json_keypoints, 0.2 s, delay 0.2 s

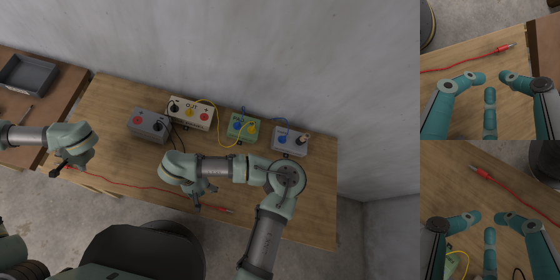R 384 -108 102, 3 -43 -90, 6 90 -43, 20, tips 0 -23 146, 13 8 147, -14 8 147. L 367 350 110, -7 39 -92, -24 89 40, 20, tips 0 23 147, 14 -8 146, -13 -8 147. Base. Camera 232 -69 898, 39 -1 -92, 24 -96 11
{"right": {"points": [381.2, -56.5, 210.8, 383.2, -126.0, 111.0, 385.8, -89.9, 93.9], "thumb": [0.0, -22.9, 146.3], "index": [13.3, 7.5, 146.6], "middle": [-13.8, 7.8, 146.7]}, "left": {"points": [375.5, 302.7, 219.6, 362.0, 367.5, 117.5, 371.5, 332.0, 101.6], "thumb": [0.0, 23.0, 146.7], "index": [13.5, -7.8, 146.5], "middle": [-13.5, -7.7, 146.7]}, "base": [0.0, 0.0, 0.000]}

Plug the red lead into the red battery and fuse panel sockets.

{"right": {"points": [343.5, -58.9, 168.3, 344.1, -145.2, 82.6, 344.1, -112.9, 59.3], "thumb": [0.0, -22.8, 146.2], "index": [13.1, 7.6, 145.9], "middle": [-13.8, 7.7, 146.0]}, "left": {"points": [359.6, 300.2, 166.3, 342.1, 385.0, 80.8, 348.7, 353.3, 57.4], "index": [14.0, -7.6, 146.1], "middle": [-13.8, -7.5, 146.3]}, "base": [0.0, 0.2, 0.000]}
